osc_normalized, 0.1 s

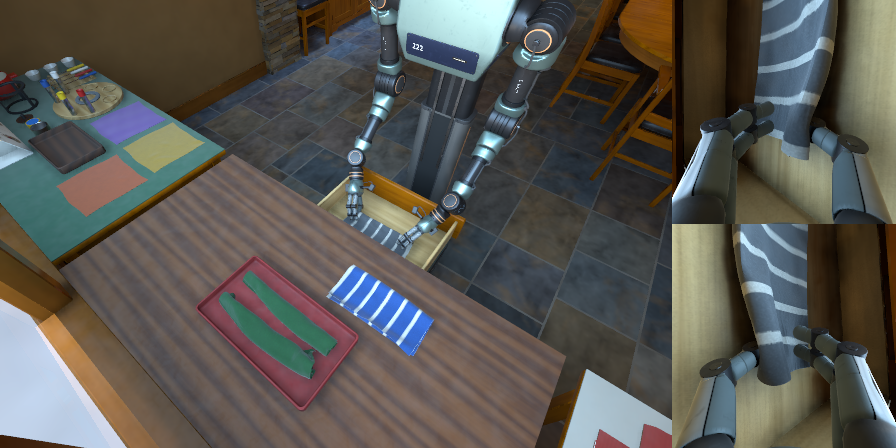R 374 -94 677, 61 46 -65, 73 0 68, 21, tips 0 -20 146, 12 18 146, -12 18 146. L 372 129 678, 63 -38 -68, -73 0 -68, 21, tips 0 20 145, 12 -19 147, -12 -19 146. Base. Camera 1107 376 1724, -49 -38 -78, -61 79 0

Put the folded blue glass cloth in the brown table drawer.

[-0.001, 0.001, 0.006, -0.002, 0.013, 0.000, 0.56, 0.000, -0.007, 0.000, 0.000, 0.007, -0.001, 0.000, 0.007, -0.001, -0.004, 0.000, 0.006, 0.000, 0.014, 0.000, 0.54, 0.000, 0.009, -0.001, 0.000, -0.008, -0.001, 0.000, -0.008, -0.001, 0.000, 0.000, 0.000]
